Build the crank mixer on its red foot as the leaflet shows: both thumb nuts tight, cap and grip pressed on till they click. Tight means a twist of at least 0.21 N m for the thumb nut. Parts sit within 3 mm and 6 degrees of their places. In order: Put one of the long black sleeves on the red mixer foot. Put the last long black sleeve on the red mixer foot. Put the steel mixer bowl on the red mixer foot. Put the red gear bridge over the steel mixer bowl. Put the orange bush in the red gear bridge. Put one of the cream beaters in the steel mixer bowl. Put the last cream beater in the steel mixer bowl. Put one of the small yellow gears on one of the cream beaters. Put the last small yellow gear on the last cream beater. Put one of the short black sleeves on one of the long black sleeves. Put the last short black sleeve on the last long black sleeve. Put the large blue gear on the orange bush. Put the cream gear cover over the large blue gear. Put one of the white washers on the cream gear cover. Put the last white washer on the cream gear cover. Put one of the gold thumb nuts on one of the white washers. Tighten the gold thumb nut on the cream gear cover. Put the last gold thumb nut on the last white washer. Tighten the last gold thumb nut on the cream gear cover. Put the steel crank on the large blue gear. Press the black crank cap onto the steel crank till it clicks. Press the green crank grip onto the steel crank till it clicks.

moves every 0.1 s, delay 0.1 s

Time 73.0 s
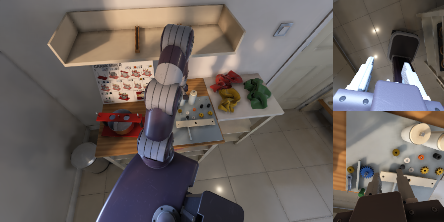C558 R526678382500600503589498545034e514560346 L404651208499600500540500592060e439534203 E433558

R542534510501513500500
R538537509502512500500
R536538509502512500500
R535537509502511500500
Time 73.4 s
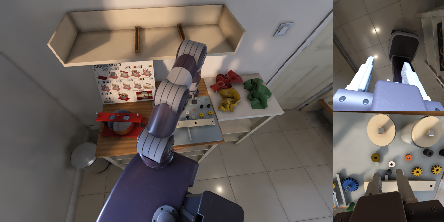C558 R543694386500600504596499528034e527576351 L404651208499600500540500592060e438534203 E433558

R532534508501510501500
R526529507501509500500
R520523505501507500500
R513515503502504500500
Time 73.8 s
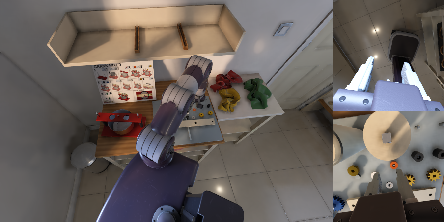C558 R555707389499600505599501515034e534591353 L403651207499600500540500592060e438534203 E433558

R507507502
R502502500501501499500
R500499500
hold
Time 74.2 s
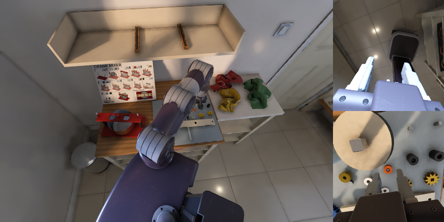C558 R557709389499600506599500513034e536594353 L403651208499600500540500592060e438534203 E433558

hold
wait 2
R498499499
hold
R499499500
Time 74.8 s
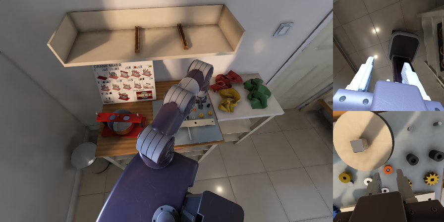C558 R556709389499600506599500513034e535594353 L403651208499600500540500592060e438534203 E433558

hold
hold
R499507499
R499516499
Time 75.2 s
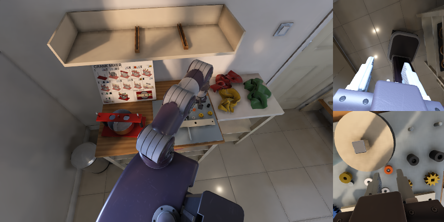C558 R556709390499600506599500513034e536595353 L403651208499600500540500592060e438534203 E433558

R499520500
R500519500
R500514499
R500508499
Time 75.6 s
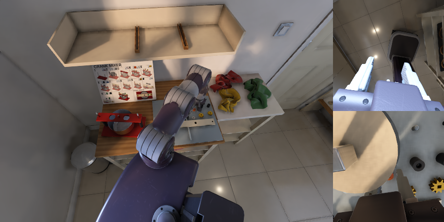C558 R556718389499600506599500513034e536602354 L403651208499600500540500592060e438534203 E433558

R499503499
hold
hold
R499499499500500500466
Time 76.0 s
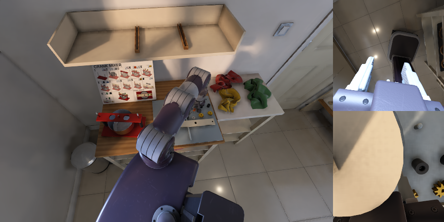C558 R556719390499600506599500513034e536603354 L403651208499600500540500592060e438534203 E433558

hold
hold
R500499500
hold
hold
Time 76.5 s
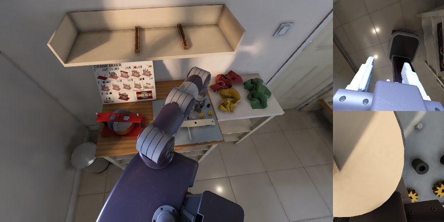C558 R556719390499600506599500513021e536604354 L403651208499600500540500592060e438534203 E433558

R499488499
R497476499
R488469496500498500500
R478467493499497500500
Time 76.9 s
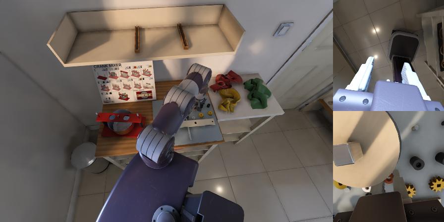C558 R554711389499600507599500514021e534595353 L403651207499600500540500592060e438534203 E433558

R468464491499496500500
R461461490499495501500
R459460488499494501500
R459460488499494501500
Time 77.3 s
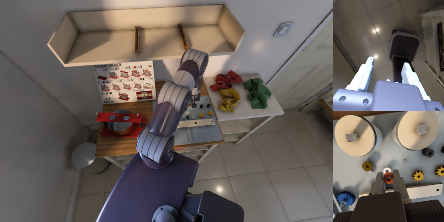C558 R540695385499600506598499521021e525577352 L404651208499600500540500592060e438534203 E433558

R459462488499494501500
R458463488499494501500
R453467487499494501500
R450473486499493501500
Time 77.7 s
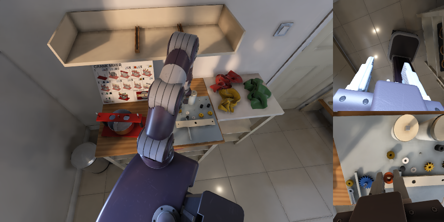C558 R522680381499600506596499529021e512561347 L404651208499600500540500592060e438534203 E433558

R447481486500492501500
R446488485500493501500
R445494484499493501500
R444497484499492501500
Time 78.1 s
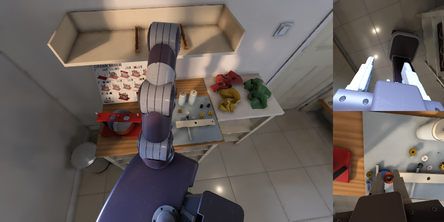C558 R499675375498600506592499539021e498554343 L404651208499600500540500592060e439534203 E433558

R443499484500492501500
R442499485500492501500
R443499484500492501500
R444499484500492501500
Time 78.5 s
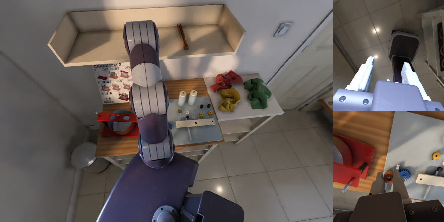C558 R476674369498600506587499550021e482552340 L404651208499600500540500592060e439534203 E433558

R443499484499492501500
R443499484499492501500
R443499484500492501500
R444499484500492502500
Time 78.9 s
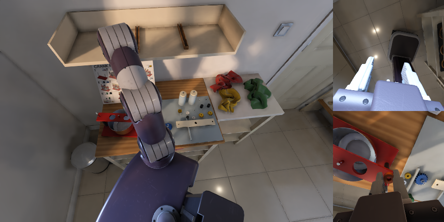C558 R452674363498600505581498559021e467553335 L404651208499600500540500592060e439534203 E433558

R447499485500493502500
R453500486499494501500
R463504489500495501500
R474509492500496501500
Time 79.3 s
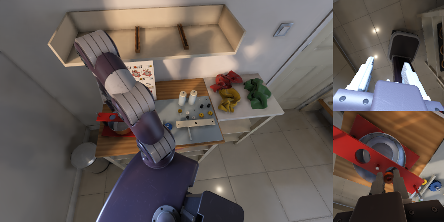C558 R433675358497600505575499566021e456556331 L404651208499600500540500592060e439534203 E433558

R486511496
R495511498
R500507499
hold
